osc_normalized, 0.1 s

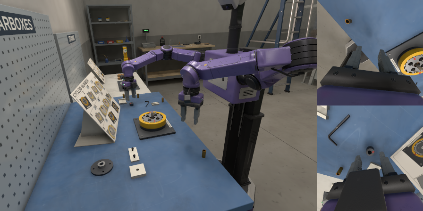R 617 -283 62, 0 0 -100, 79 62 0, 52. L 422 263 132, 0 0 -100, 71 -71 0, 47. Base. Camera 728 894 514, -23 -88 -41, -96 27 -3

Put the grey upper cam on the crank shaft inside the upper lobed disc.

[-0.001, 0.002, -0.036, 0.000, 0.000, 0.007, -0.10, 0.000, 0.000, 0.000, 0.000, 0.000, 0.000, 0.00, 0.000, 0.000, 0.000]
